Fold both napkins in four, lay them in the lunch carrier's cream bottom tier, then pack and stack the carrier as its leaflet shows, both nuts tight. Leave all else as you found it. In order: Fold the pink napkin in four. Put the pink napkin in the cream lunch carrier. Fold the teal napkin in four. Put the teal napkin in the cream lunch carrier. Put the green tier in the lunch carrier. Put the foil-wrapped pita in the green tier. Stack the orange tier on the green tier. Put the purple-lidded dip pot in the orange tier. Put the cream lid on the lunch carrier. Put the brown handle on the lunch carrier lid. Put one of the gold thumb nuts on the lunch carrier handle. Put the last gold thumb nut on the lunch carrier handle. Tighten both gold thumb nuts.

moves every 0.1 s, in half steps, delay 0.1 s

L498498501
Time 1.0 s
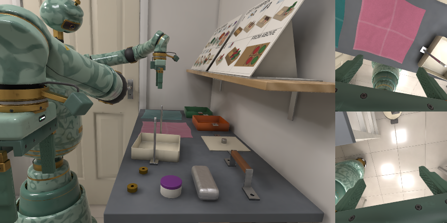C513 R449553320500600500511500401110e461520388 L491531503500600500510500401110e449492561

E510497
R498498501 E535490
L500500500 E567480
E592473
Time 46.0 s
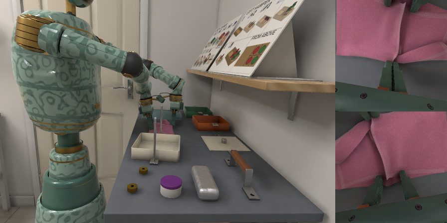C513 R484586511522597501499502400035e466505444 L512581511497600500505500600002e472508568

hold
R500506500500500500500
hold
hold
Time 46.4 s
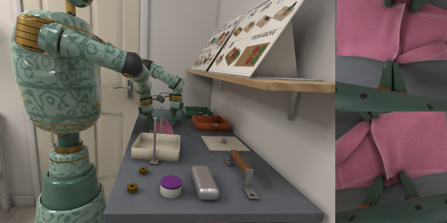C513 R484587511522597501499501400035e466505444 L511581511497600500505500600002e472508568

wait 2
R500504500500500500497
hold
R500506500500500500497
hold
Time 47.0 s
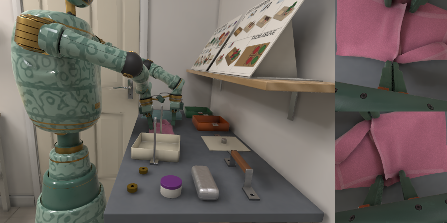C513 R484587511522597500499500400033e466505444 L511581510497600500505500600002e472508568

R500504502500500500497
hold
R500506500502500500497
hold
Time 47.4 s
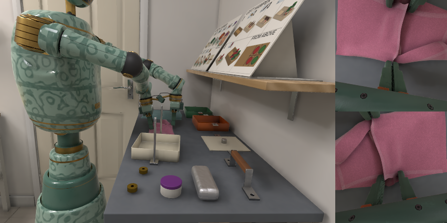C513 R484587511522598500499500400028e466505445 L511581511497600500505500600002e472508568

R500506500500500500497
hold
R500506502500500500497
hold
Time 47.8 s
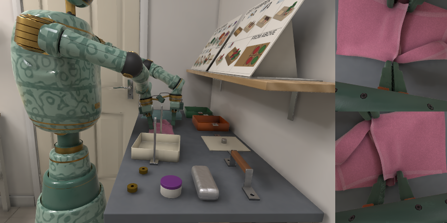C513 R484587511522597500499500400024e466505445 L511581510497600500505500600002e472508568

R500506500502500500497
hold
R500506500500500500497
hold
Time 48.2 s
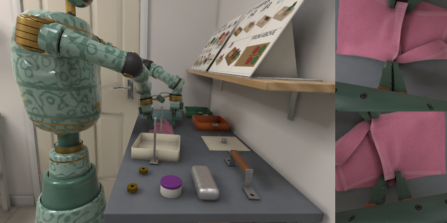C513 R484587511522597500499501400020e466505444 L511581511497600500505500600002e472508568

R500506502500500500497
hold
R500506500502500500497
hold
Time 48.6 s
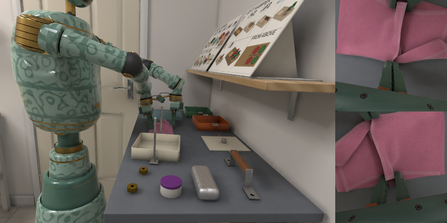C513 R484587511522598500499500400017e466505445 L511581511497600500505500600002e472508568

R500506500500500506500
R500506502501500512500
R500506502501500516500
R500506500501500516500
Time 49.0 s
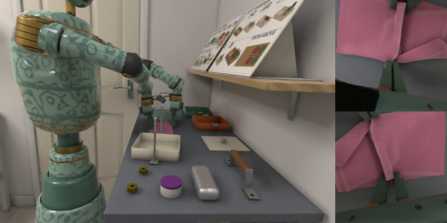C513 R484587511518598500499501400014e466505444 L511581511497600500505500600002e472508568

R500504500501500512500
hold
hold
R500500500
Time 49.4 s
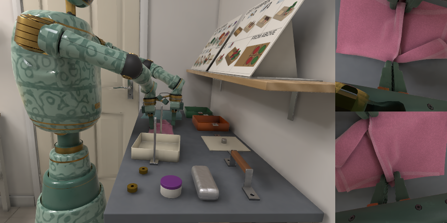C513 R485587511510599501499501400014e465506444 L512581511497600500505500600002e472508568

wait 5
R500500500500500500493
R500502500500500500493
R498504500500500500495
R498506500500500500495
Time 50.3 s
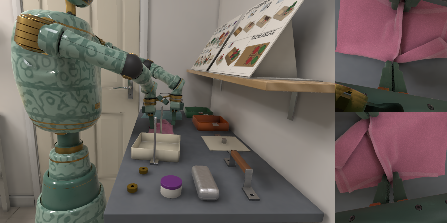C513 R485587511510599501499501400009e465506444 L512581511497600500505500600002e472508568

hold
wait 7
R500500498
R500494498
R498482500498500506500 L500498500
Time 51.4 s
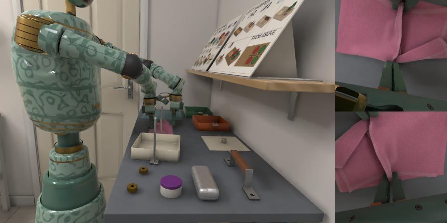C513 R485586511510599501499501400007e466506444 L512581511497600500505500600002e472508568

R498470500499500510500 L500494500
R498464500501500508500 L498482500
R498462498 L498474500
R498470500 L498476498
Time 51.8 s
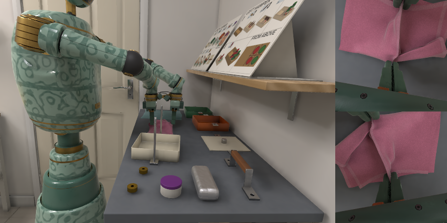C513 R484580511505600501499501400003e466503444 L512579511497600500505500600002e472507569

R498482500 L500484498
R498492500
hold
L498500500
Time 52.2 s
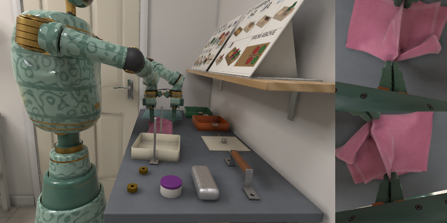C513 R484577511505600501499501400003e467501443 L512576510497600500505500600002e473505569

hold
R500496500 L498496500
R500478500 L500478500
R500456500498498500500 L500456500500498500500
R502434494496488498500 L500432504496490496500
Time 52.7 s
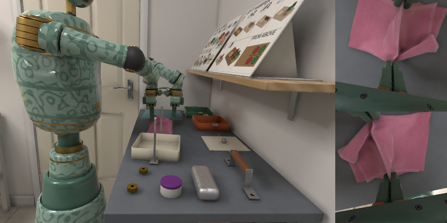C513 R484574511505600501499501400003e468500442 L512574511497600500505500600002e473504570

R503422488492478497500 L503414510491478493500
R510414475487468493500 L507402510487466489500
R520416463483458491500 L512404503485458487500
R538436437481454489500 L525426480483454485500
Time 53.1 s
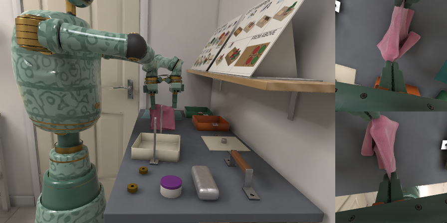C513 R486558508509599496516494402003e469489441 L513556512504600493487507599002e472496577

R556464412479454489500 L539454455483454485500
R567486395481456489500 L548480437483456485500
R573496391483456487500 L551490430483458485500
R573498391483456485500 L549496427483458485500
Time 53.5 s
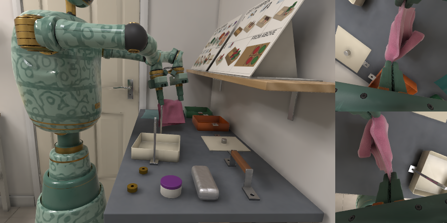C513 R498551489520597487547479414003e471483429 L521547503518597484457522587002e473491576

R569500391483458485500 L543498425485456485500
R567502387483458485500 L539504421485456485500
R565504385483456483500 L534508416483456483500
R562508384481456483500 L526512412483456483500e511508425
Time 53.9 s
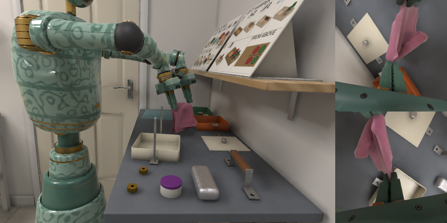C513 R513551466535593485568464436003e469486410 L530547487533593482435536567002e477493563

R557510386483456485500 L520516410483456483500e507508417
R551512386483456485500 L514520407485456483500
R547512389483458485500 L510522405485456483500
R545514389483458485500 L506526403485458483500
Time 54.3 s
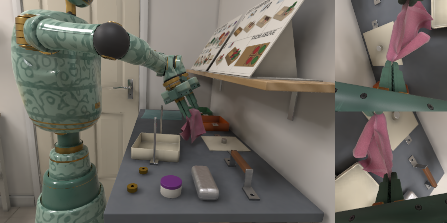C513 R524554442549586487579450465003e462490391 L534551467548586484423550538002e478495546

R543510399485460485500 L506522409485462485500
R533508422489468489500 L503520428489470489500
R521504451493480492500 L501512452493480490500
R511502477 L501506478496490494500
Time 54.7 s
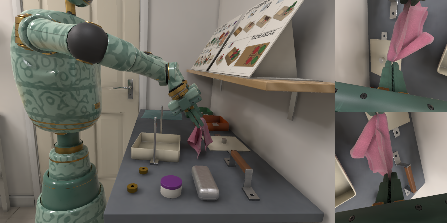C513 R532556423559581493580441491003e452493377 L535555450559580490421559513002e474499524

R504500496500498498500
R500498502500500498500
hold
L498500500
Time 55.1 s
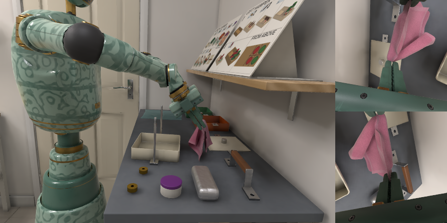C513 R533556421560580494579440493003e451494375 L535556449560579490421561510002e472500520

hold
hold
hold
hold
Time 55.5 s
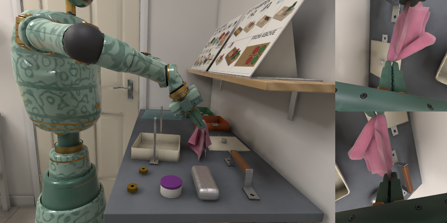C513 R533556421560580494579440493003e451494375 L535556449560579490421561510002e472500520

R498498500
hold
hold
hold
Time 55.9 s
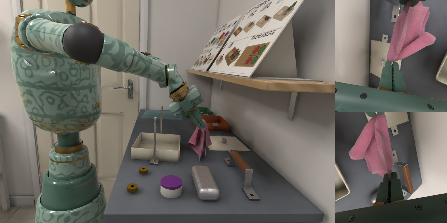C513 R533556421560580494579440493003e451494375 L535556449560579490421561510002e472500520

hold
hold
hold
hold
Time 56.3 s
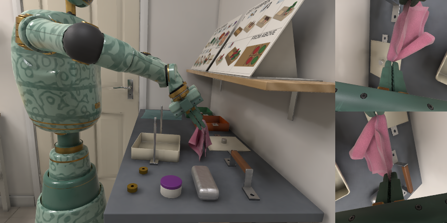C513 R533556421560580494579440493003e451494375 L535556449560579490421561510002e472500520

hold
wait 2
R501498514500496506500 L499498512500496506500
R504498528499494512500 L498498528501492512500
R509498546499490520500 L499498546501488520500
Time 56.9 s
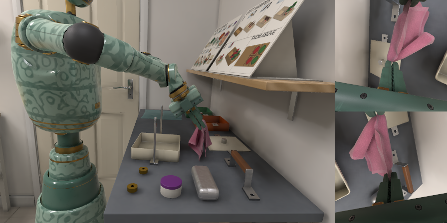C513 R533556422559581495580441494003e451493375 L535556449559580491420560510002e472500520

R510498559500486528500 L496496558500486526500
R506496562500484530500 L492498563500486530500
R496498560502486528500 L484498561500486528500
R482500555501492518500 L474500556501490518500e513492551
